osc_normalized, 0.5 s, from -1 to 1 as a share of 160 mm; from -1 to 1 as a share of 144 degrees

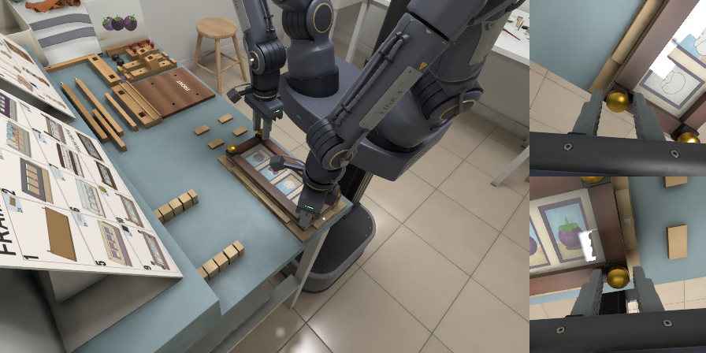R 286 -118 60, 0 0 -100, -11 -99 0, 33. L 391 157 60, 0 -1 -100, -89 -47 0, 33. Base. Camera 742 344 634, -47 -44 -77, -74 67 7

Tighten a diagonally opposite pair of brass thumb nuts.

[-0.002, 0.003, 0.003, -0.001, 0.000, 0.130, 0.77, 0.000, 0.010, 0.004, 0.000, 0.001, 0.131, 0.76, 0.000, 0.000, 0.000]
